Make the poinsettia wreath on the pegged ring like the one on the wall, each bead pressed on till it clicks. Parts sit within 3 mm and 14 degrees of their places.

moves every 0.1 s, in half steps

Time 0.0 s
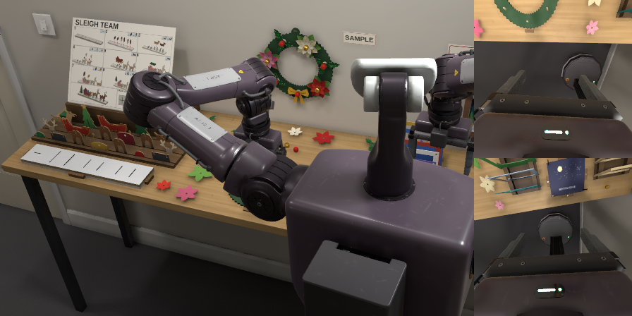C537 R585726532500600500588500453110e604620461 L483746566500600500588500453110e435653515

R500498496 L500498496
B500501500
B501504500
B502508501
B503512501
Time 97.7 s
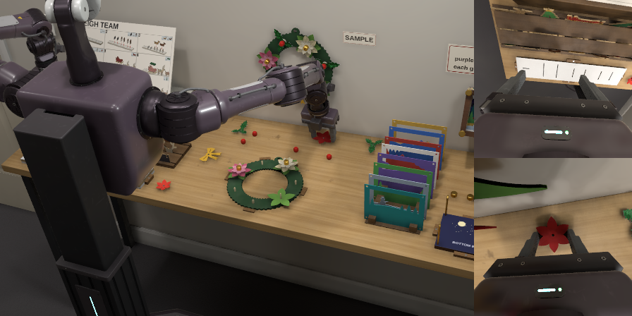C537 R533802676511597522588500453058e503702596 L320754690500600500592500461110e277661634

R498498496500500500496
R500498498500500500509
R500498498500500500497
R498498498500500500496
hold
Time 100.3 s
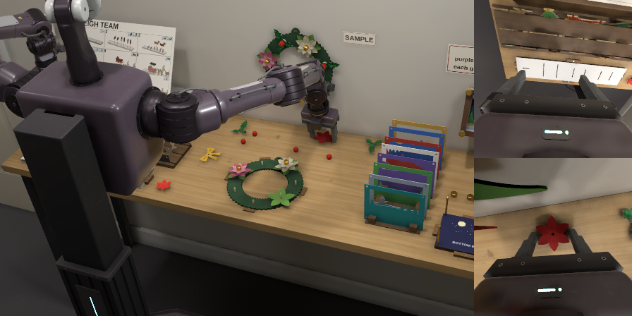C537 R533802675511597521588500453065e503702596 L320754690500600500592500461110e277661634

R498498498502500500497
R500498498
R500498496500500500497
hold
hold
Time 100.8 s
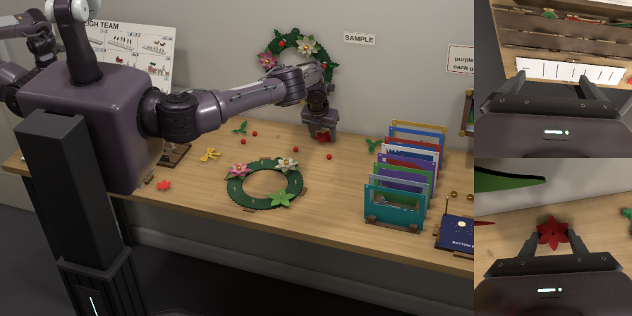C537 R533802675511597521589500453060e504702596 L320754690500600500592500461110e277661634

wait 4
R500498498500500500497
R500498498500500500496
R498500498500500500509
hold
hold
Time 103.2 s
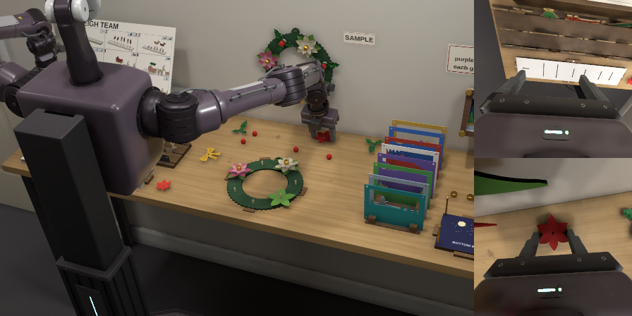C537 R533802675511597521589500454056e504702596 L320754690500600500592500461110e277661634

hold
hold
R500500498500500500496
R500500498500500500509
R498498496500500500497
R498498496500500500496
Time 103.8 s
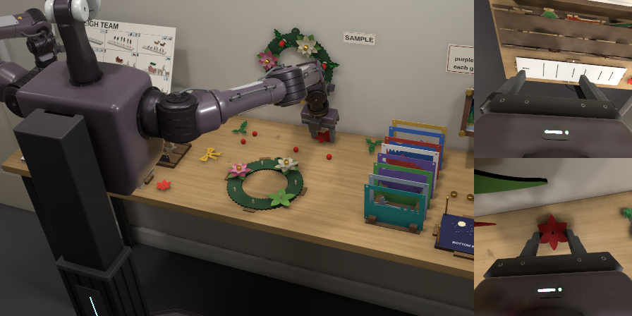C537 R533802675511597521589500454055e504702596 L320754690500600500592500461110e277661634

R500498498500500500509
hold
hold
R498500498500500500515
hold
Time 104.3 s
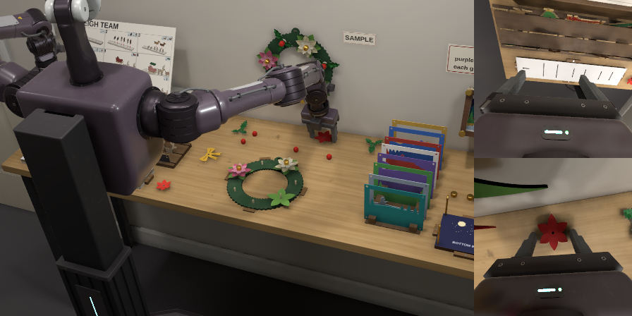C537 R533802676511597521589500453068e503702597 L320754690500600500592500461110e277661634

hold
hold
R500498496502500500497
hold
hold
hold
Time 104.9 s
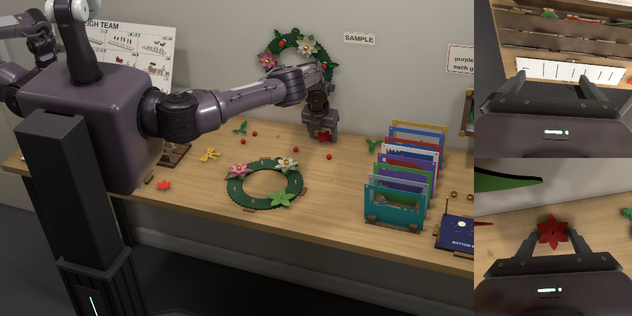C537 R533802675511597522589501453065e504702596 L320754690500600500592500461110e277661634

hold
R498498498500500500497
hold
R500498498500500500497
hold
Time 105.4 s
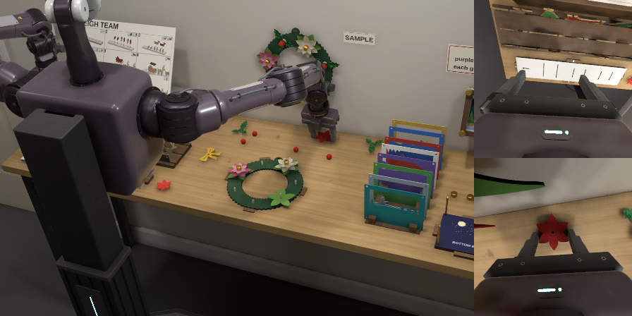C537 R533802676511597522588501453060e504702596 L320754690500600500592500461110e277661634

R498498496500500500497
hold
R500498498
hold
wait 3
R498498496500500500497
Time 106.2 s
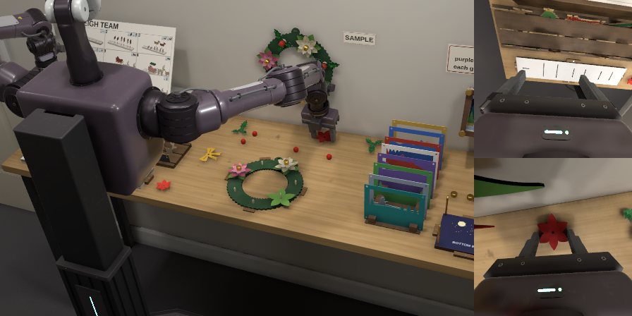C537 R533802676511597522589501453057e504702596 L320754690500600500592500461110e277661634

R498498496500500500496
R500498498500500500509
hold
hold
R498500496500500500497
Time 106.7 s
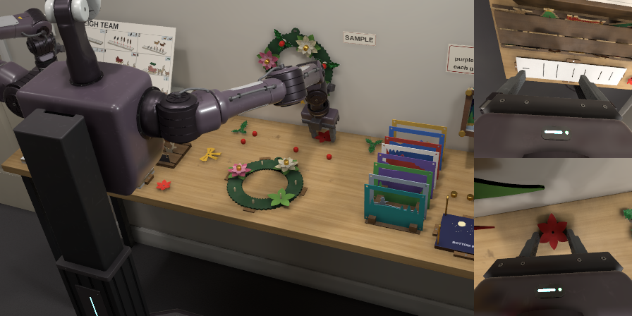C537 R533802676510597521589501453056e503702596 L320754690500600500592500461110e277661634

hold
hold
R500498498500500500509
R500498498500500500497
R498498498500500500496
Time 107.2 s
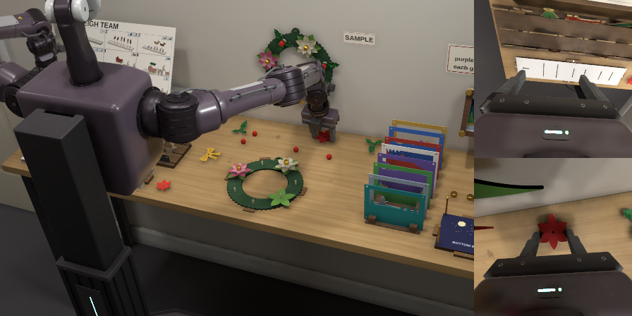C537 R533802676510597521588501453056e503702596 L320754690500600500592500461110e277661634

R498498498500500498509
hold
hold
R500498496
hold
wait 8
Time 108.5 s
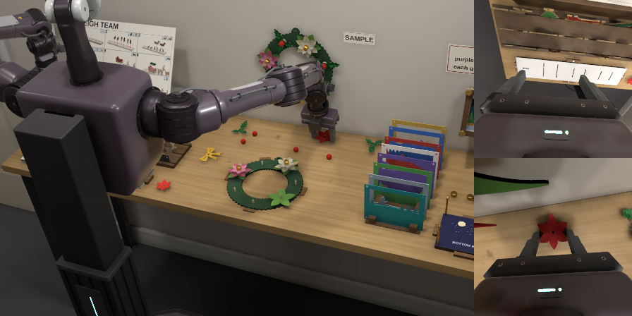C537 R533802675511597521588500453055e503702596 L320754690500600500592500461110e277661634

R497472492e505480494
R492446483e516462479
R485442468500498502500
R478458454500494502500
R469478441500490500500
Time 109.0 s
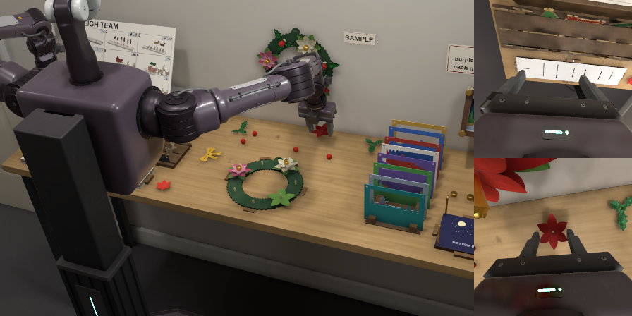C537 R530792669511597522589500455055e509694587 L320754690500600500592500461110e277661634

R463492428500486500500
R459498420500484500500
R456500413500484502500e520494419
R452500411500484502500e512494419 Le504496504
R452498411500484500500e506500418
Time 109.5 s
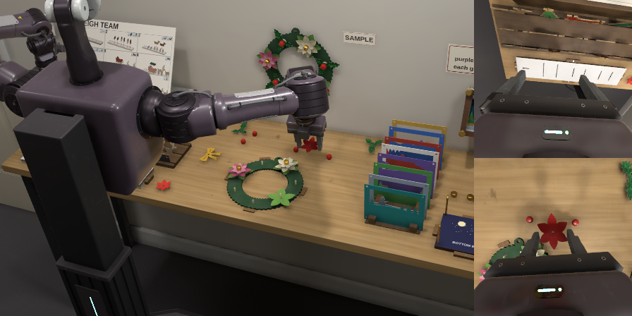C537 R518791648507597523595500469055e515692564 L321754690500600500592500461110e277661634

R454500409500484500500e502504420
R454500411500482500500e496504417
R452500411500482502500
R452500411500484502500
R454500409498484500500
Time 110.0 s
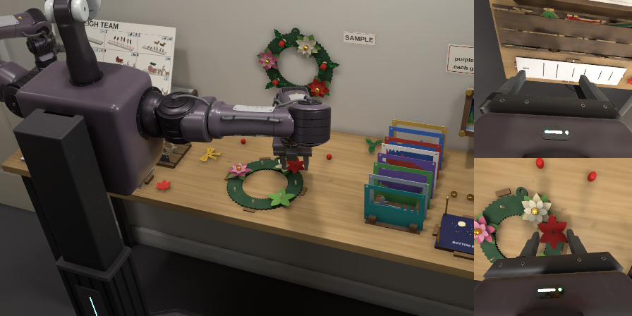C537 R505791623503597524599501484055e513694539 L320754690500600500592500461110e277661634

R456500411498484500500
R457502420500486500500
R462504432500488500500
R473508449500490500500e474506453
R481510466500492500500e483506470
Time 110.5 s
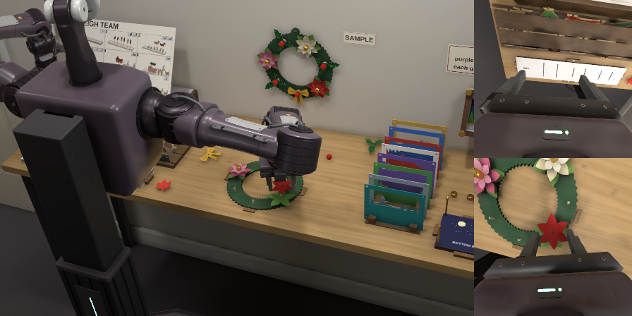C537 R495792604501597524600500497055e505696519 L320754690500600500592500461110e277661634

R490508483e493504485
hold
hold
hold
R500498498
hold
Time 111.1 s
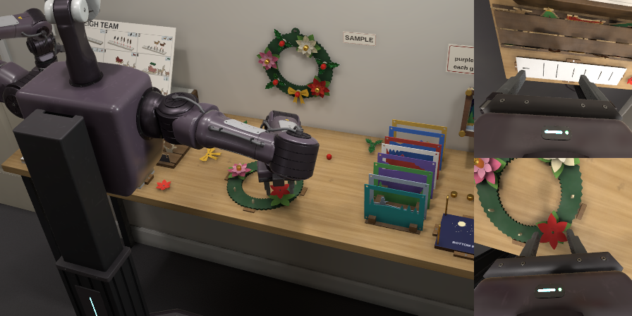C537 R494793602500597524600500499055e503696517 L320754690500600500592500461110e277661634

R500500498
R498504498
R498508498
R500508498
R500510498
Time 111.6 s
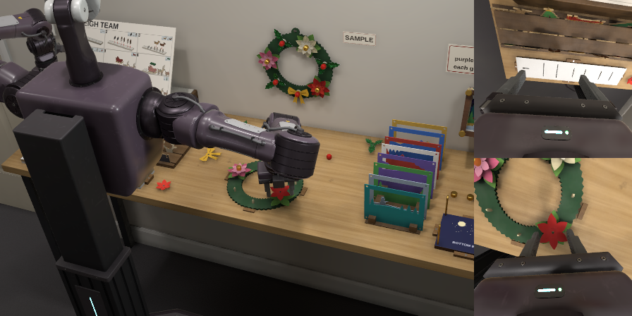C537 R494795601500597524600500498055e504696517 L320754690500600500592500461110e277661634

R498514498
R498518498
R500518498
R500512498500500500512
R500510496
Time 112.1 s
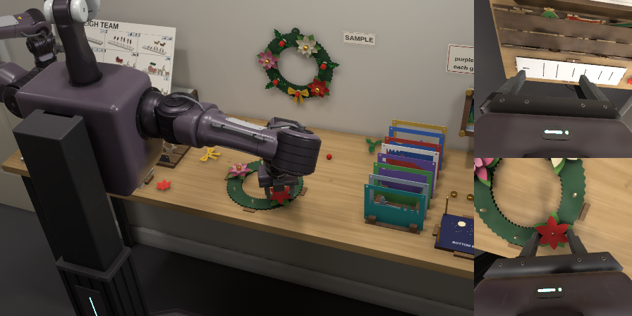C537 R494798602501597525600500498057e505696519 L320754690500600500592500461110e277661634

hold
hold
R499506494
hold
hold
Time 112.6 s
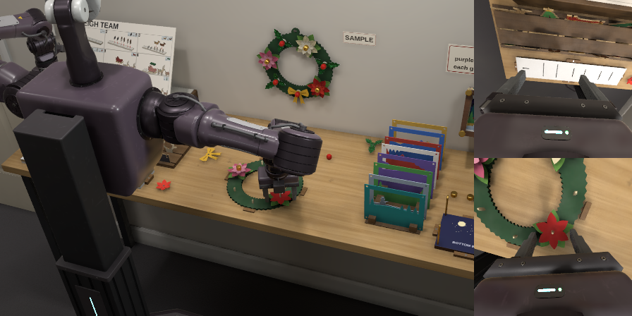C537 R494799601500597524600500498068e505696520 L321754690500600500592500461110e277661634

hold
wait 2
R500500500
hold
R500498500
hold
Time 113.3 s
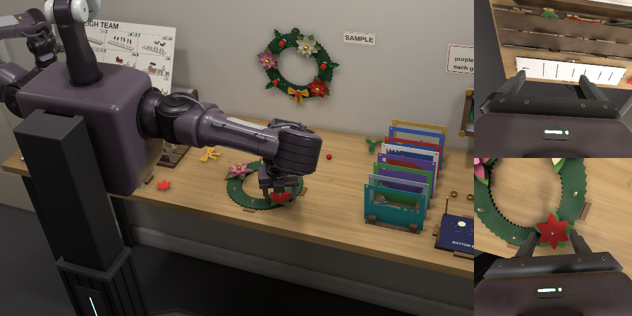C537 R494799602500597524600500498068e505696520 L320754690500600500592500461110e277661634

hold
R499482494
R497464490500498500487
R480462496498486500500
R457472504496472500500
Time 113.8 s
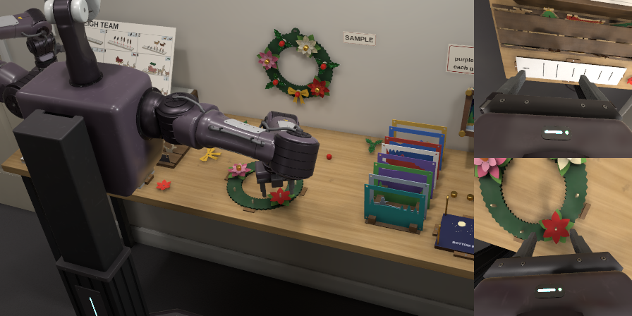C537 R491793601499597523600500506062e504696517 L320754690500600500592500461110e277661634

R432486518496456500500
R413496528494444499500
R398498535492434497500
R392498536492428497500
R388498536492426495500e530492668
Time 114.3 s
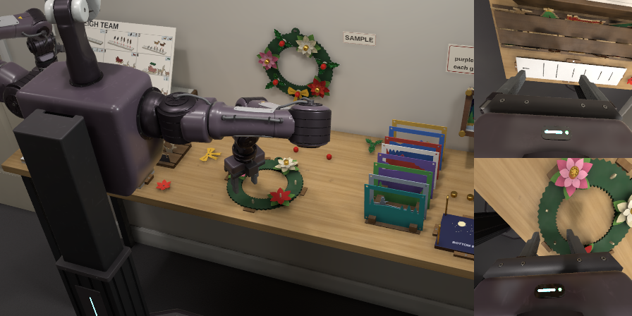C537 R465792610490599513580500561055e514695542 L321754690500600500592500461110e277661634

R386498535494426495500e509490684 Le500500502
R386498535495426493500
R390498534497428492500
R388498538499428494500
R388500536497426494500e410496662
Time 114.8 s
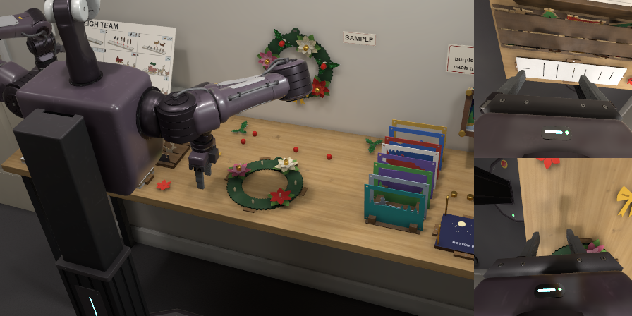C537 R434792620491600502522500598055e507695591 L320754690500600500592500461110e277661634

R386498535499426492500
R388498536501428492500
R399506531503434494500
R411514526503440494500
R434524518502454496500
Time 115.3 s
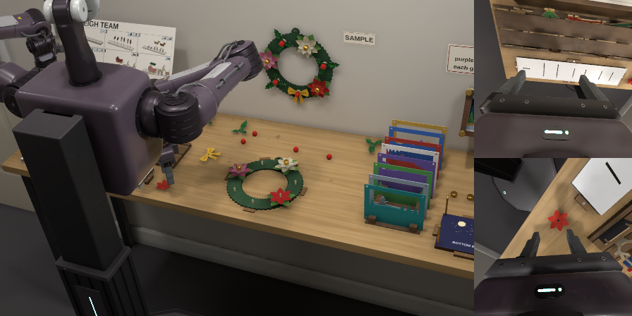C537 R407794630499600499460500592055e477695622 L320754690500600500592500461110e277661634

R457532512502470498500
R479522506502486498500
R494506499502496500500
hold
hold
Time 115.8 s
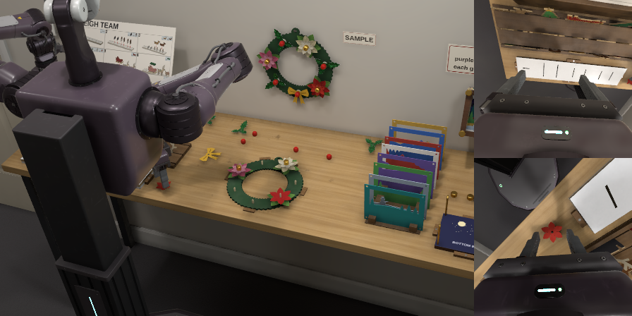C537 R403798631500600500451500587055e469698626 L320754690500600500592500461110e277661634

hold
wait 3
R502500496
hold
hold
hold
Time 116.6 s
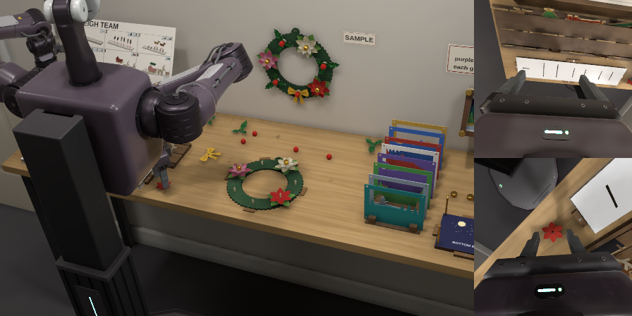C537 R403798631500600500451500587055e470698626 L320754690500600500592500461110e277661634

R504506496
R506512497
R506516497
R504518498500500500497e496504502
R500512498
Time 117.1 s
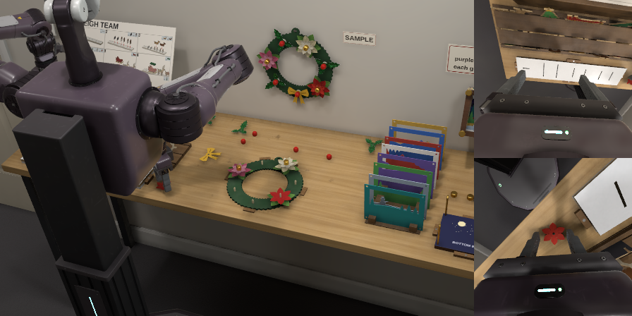C537 R404802631500600500451500587055e470699626 L320754690500600500592500461110e277661634

R500506498
hold
R500500498502500500497
hold
R500498496500500500497
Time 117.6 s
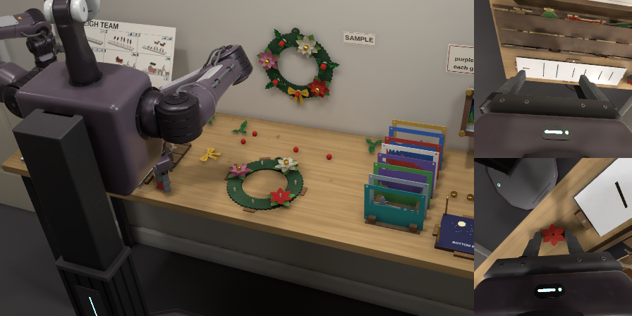C537 R404802631500600500451499587046e469699626 L320754690500600500592500461110e277661634

hold
R502498498500500500497
hold
R500500498500500500497
R500500498
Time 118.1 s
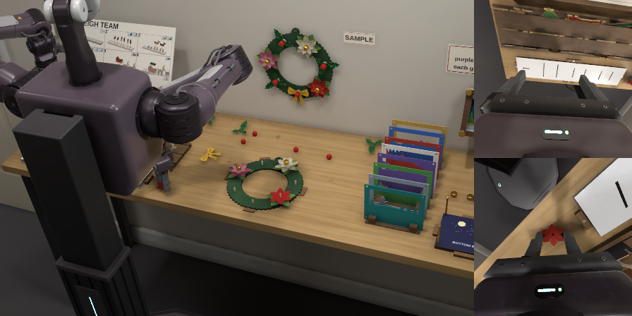C537 R404802631500600500451500587042e469699626 L320754690500600500592500461110e277661634

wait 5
R500500498500500500497
R500500498500500500496
R500500498500500500508
hold
hold
R500500496502500500508
hold
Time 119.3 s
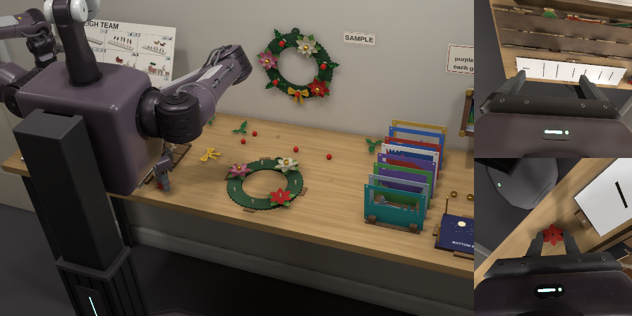C537 R404802631500600501451500587040e469699626 L320754690500600500592500461110e277661634

hold
hold
hold
R502472498
R506446497
R521444492500510500500
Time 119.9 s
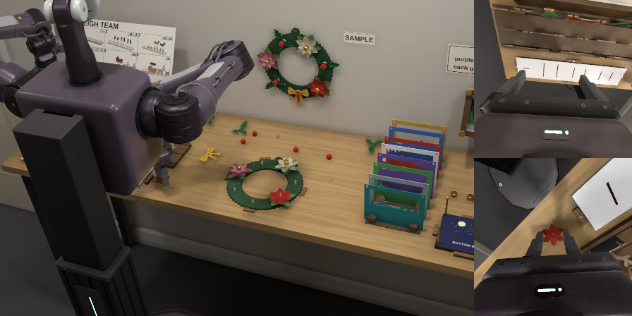C537 R404795630500600501452499588040e471696626 L320754690500600500592500461110e277661634

R542456486498522500500
R566476478500532500500
R587494472500542500500
R602500467500550500500e591494432
R608500464500554500500
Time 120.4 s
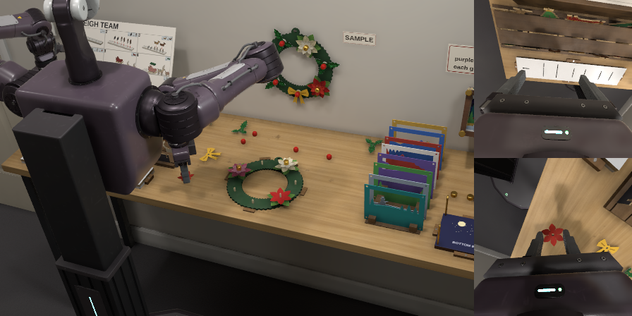C537 R426790624500600500488500599040e490693613 L320754690500600500592500461110e277661634

R610500464500556500500
R610502464500556500500
R610500464500556500500e570490380
R612500464500556500500
R610498464498554500500
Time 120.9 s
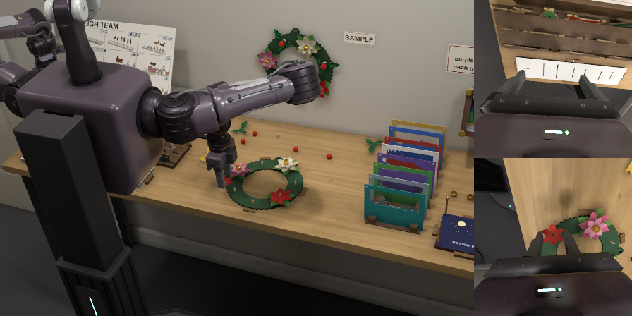C537 R457791614499600500541500591040e511691581 L320754690500600500592500461110e277661634

R612498464498554500500
R612500464500556498500
R608502464500556498500
R600504467500550500500
R587504472500544500500
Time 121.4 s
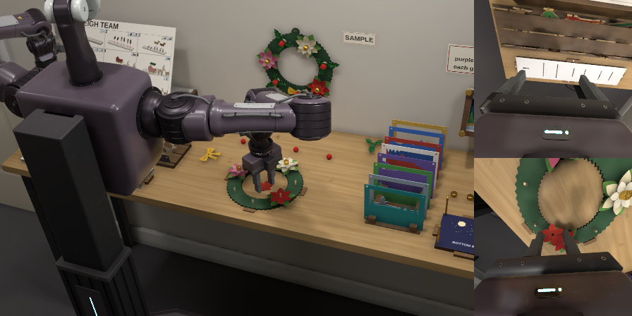C537 R485791605499600500580501560040e514693546 L320754690500600500592500461110e277661634

R566508478498534498500
R546510486498522498500
R523506494500510500500
hold
hold
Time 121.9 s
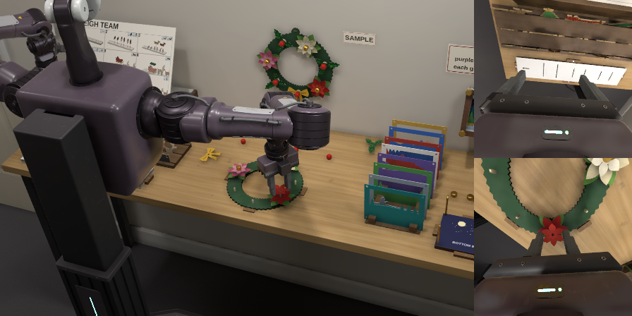C537 R494793603499600500588501548040e513694539 L320754690500600500592500461110e277661634

R498498498500500498500
hold
hold
R498504498
R498506496
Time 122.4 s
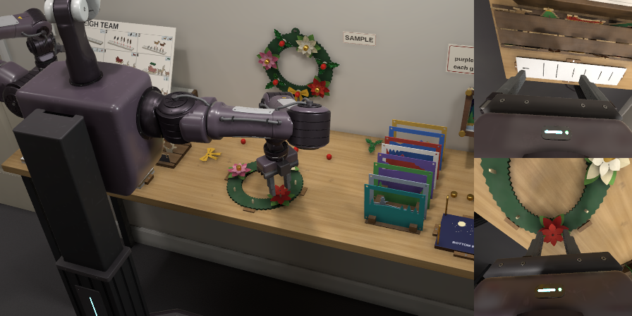C537 R494794603500600500588500548040e513694539 L320754690500600500592500461110e277661634

R500508496
R500508498
R500514500
R500518498500500500513
R500512498
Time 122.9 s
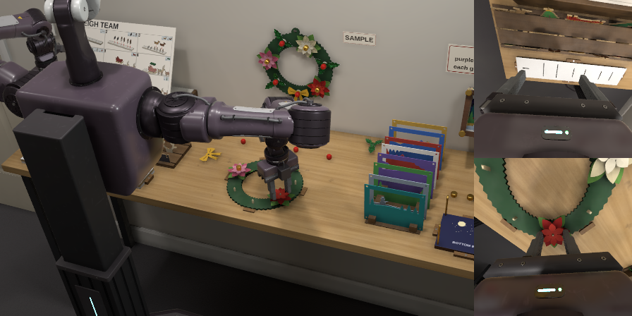C537 R494797603500600499588500548040e513694540 L320754690500600500592500461110e277661634

hold
hold
hold
hold
R498486498
R498472502500500500540
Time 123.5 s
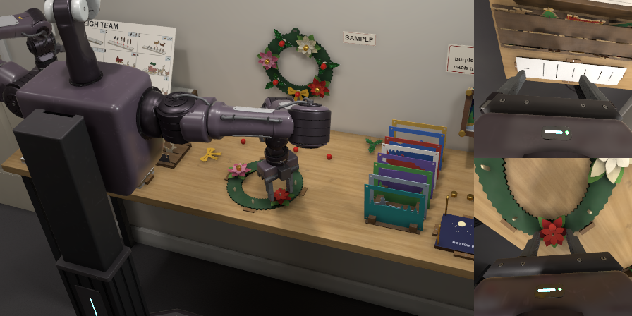C537 R494796603500600500588500548053e513694540 L320754690500600500592500461110e277661634

R495472516502498500540
R489478531500494500540
R483488553500488500540
R477494572500484500540e511488591
R472498582500482500540e504488607
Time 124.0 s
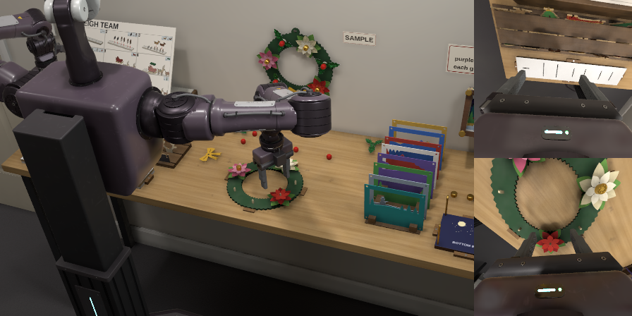C537 R490792614500600500584500555076e515692552 L321754690500600500592500461110e277661634

R472498588500482500534e498488604
R472498588500482500500e490494602
R471498590502482500500e483496599
R471498590502482500500e477496594
R471498590500480500500e469496595
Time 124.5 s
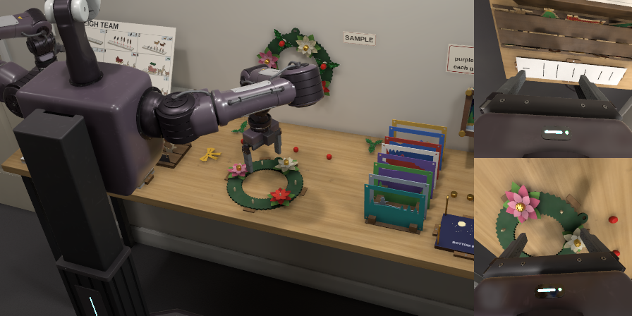C537 R483792640500600500573500568110e512690580 L320754690500600500592500461110e277661634

R471500590500480500500e463502591
R471498590502482500500e458502584
R472498588502482500500e454498580
R474498588502482500500
R474498588500480500500
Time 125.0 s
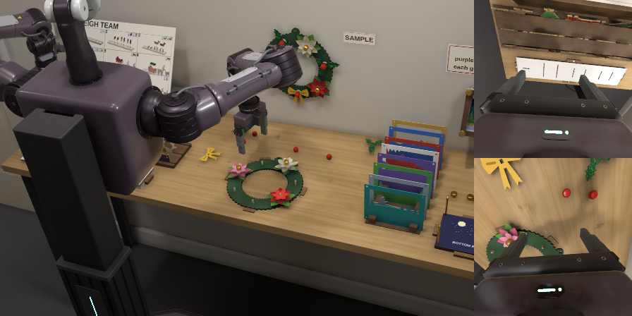C537 R475792665500600500559500581110e500690603 L320754690500600500592500461110e277661634

R472498588500480500500
R471498590502482500500
R474500586502482500500
R477506578502484500500
R479514568502486500500
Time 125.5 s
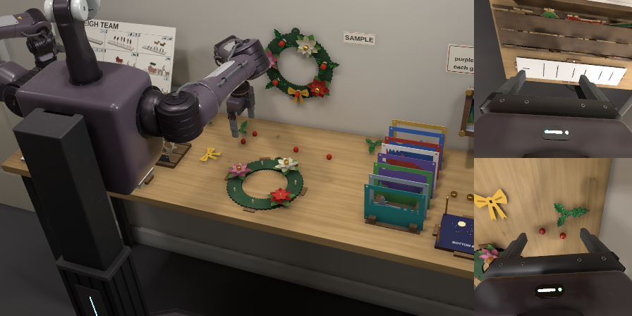C537 R467792689499600499544501590110e479694621 L320754690500600500592500461110e277661634

R485526553502488498500
R491532535502492498500
R497520516
R502504502
hold
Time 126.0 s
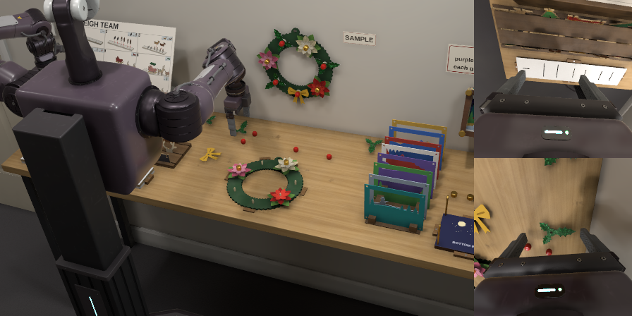C537 R464798699500600500538500592110e463701628 L320754690500600500592500461110e277661634

hold
hold
hold
R499498494
R499498492
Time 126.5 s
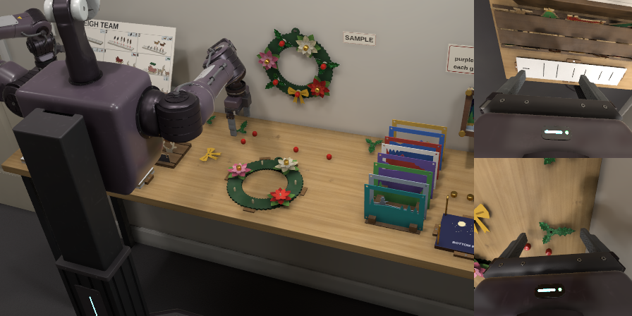C537 R464798699500600500538500592110e463701628 L320754690500600500592500461110e277661634

hold
R503498492
hold
hold
R503506494
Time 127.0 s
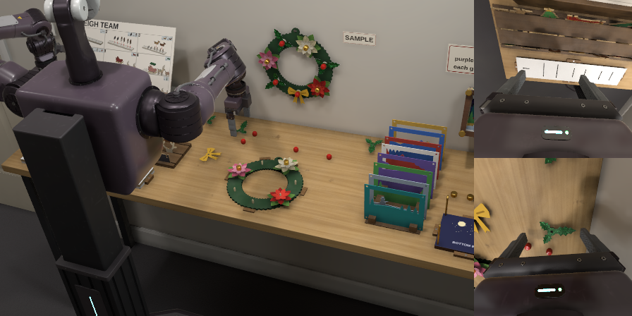C537 R464798698500600500538500592110e464701628 L320754690500600500592500461110e277661634

R503516492500498500500
R503520492
R501518494
hold
R501502494
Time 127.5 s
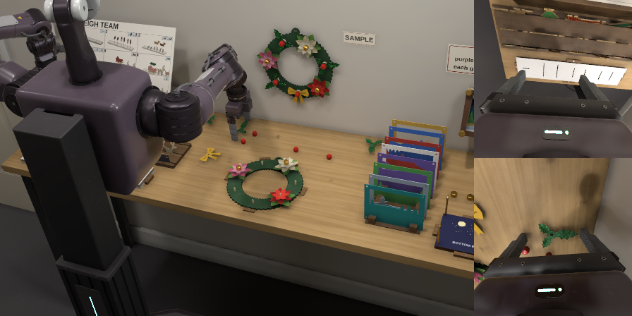C537 R465803698500600500537500593110e462704628 L320754690500600500592500461110e277661634

hold
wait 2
R501498494500500500460
R501498494500500500460
R501498494500500500460
hold
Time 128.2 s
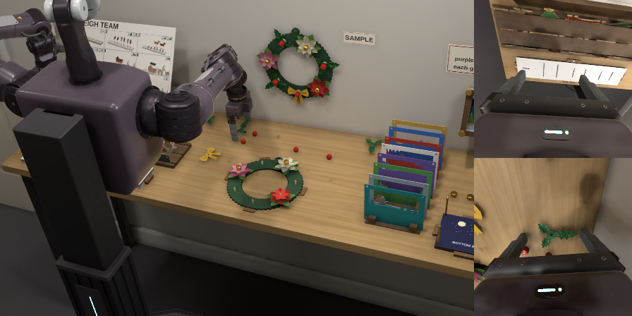C537 R465803698500600500537500593110e461704628 L320754690500600500592500461110e277661634

hold
R501498492500500500472
hold
R501498494
hold
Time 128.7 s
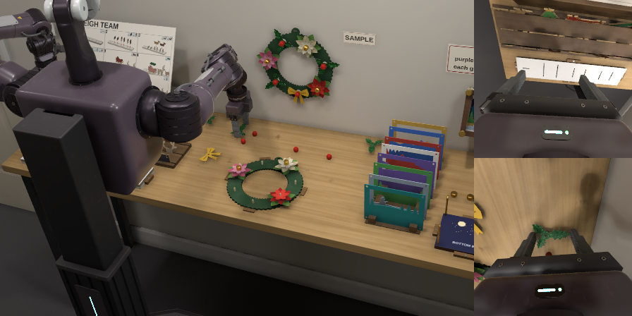C537 R465803698500600500538500593070e461704628 L320754690500600500592500461110e277661634

R499498494500500502497
hold
R501498494
hold
hold
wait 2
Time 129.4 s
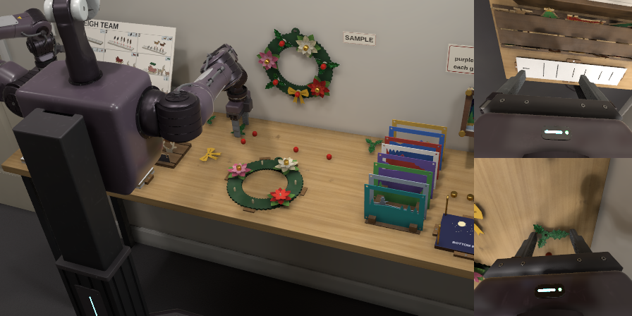C537 R465803698499600500538501593067e461705628 L320754690500600500592500461110e277661634

R501498494502500498500
hold
hold
hold
R501468494
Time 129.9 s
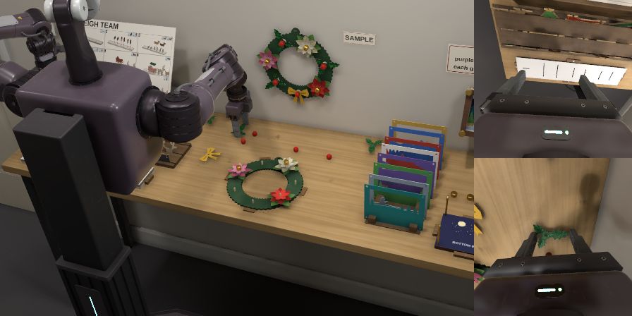C537 R465802698500600500537500593067e462704628 L320754690500600500592500461110e277661634

R501442490500498500500
R498442474500484500500
R497458447498466500500
R495474421500448500500e584466458
R491490401500430502500e587474446
